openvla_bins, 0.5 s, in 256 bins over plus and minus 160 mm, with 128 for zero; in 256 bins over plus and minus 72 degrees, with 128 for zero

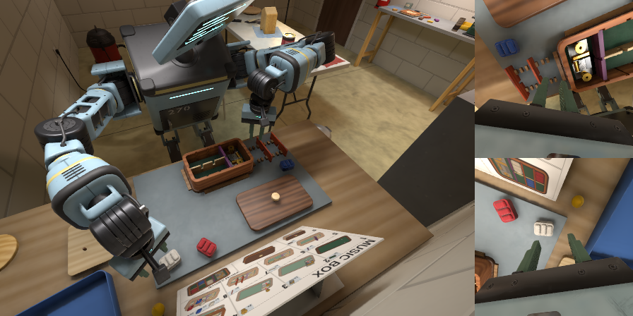R -203 248 519, -4 64 77, -50 65 -57, 54. L 68 -82 787, -3 65 76, -99 -12 7, 22. Base. Camera 681, 3 -65 -76

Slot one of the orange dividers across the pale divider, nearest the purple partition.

128 128 128 128 128 128 124 201 110 159 130 96 91 52 128 128 128
